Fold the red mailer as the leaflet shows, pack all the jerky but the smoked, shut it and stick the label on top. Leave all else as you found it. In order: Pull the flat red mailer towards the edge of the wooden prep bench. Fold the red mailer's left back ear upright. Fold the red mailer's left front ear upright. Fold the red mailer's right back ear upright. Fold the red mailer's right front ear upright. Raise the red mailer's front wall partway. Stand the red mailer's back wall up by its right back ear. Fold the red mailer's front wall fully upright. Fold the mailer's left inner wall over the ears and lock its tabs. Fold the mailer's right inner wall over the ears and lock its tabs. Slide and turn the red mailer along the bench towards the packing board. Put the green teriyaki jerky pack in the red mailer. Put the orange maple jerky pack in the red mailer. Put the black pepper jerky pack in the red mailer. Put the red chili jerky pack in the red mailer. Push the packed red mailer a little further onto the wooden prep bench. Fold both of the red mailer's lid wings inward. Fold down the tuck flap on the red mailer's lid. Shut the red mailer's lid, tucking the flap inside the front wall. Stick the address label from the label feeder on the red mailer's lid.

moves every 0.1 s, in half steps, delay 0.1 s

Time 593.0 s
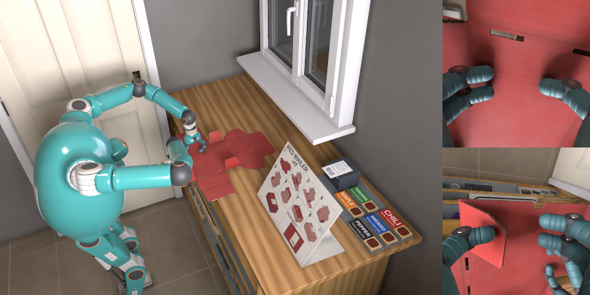C540 R419838619494594532444470577044t500469630i512531631m488530631e440762531 L438849659501600497587501550046t500532630i512469632m488469631e375765694

R437508479483446431500 L512484507t500499500i500499500m500502500
R467522496480442425500 L527488514t500494498i500505497m500505499
R495534504479442424500 L528504513t500490496i500508496m500507498
R511540508478442422500 L520516508t500501499i500499500m500499500
R516538510480446425500 L509518505t500503500i500499500m500496501e507506492
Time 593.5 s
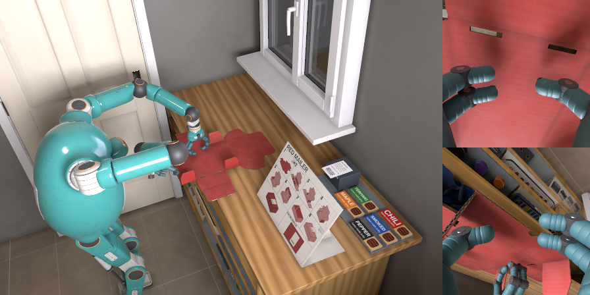C540 R411842615542587526413531537044t500469630i512531631m488530631e436755553 L443848662501600497586501550037t500527629i512472630m488474629e377764693

R514534511483450433500 L504516503e505502496
R513536514488462451500 L500514500
R515538522493478470500 L500514500
R514530520496490486500 L500514500i500499501
R507514510
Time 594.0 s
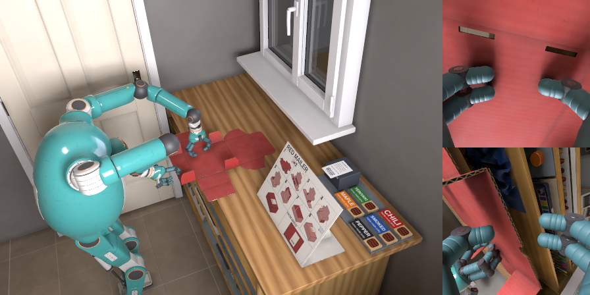C540 R415851620568564537431572502044t500469630i512531631m488530631e425761574 L444850662501600497586501550044t500531629i512470629m488470630e378765691

hold
R500502500 Li500499502
Lt500501501
hold
R504500500e498494501 L500514500i500499503
R520502504e503490496 L500518500t500501502m500499502
